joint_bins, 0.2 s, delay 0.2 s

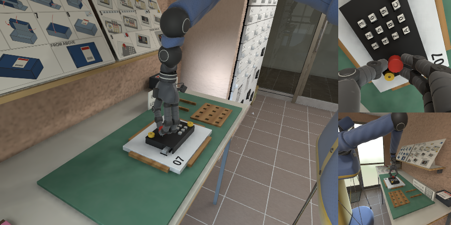R joints 112 32 -126 122 -56 3 25, 632 -119 95, 1 7 -100, -87 49 3, 22, tips 0 -24 176, 15 21 178, -15 20 178. Torso joints 715. Base. Camera 289 493 522, 41 -79 -46, -87 -49 6

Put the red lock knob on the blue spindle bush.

127 128 128 128 128 127 127 12 128 128 128 128 128 128 128 128 128 128 128 128 128
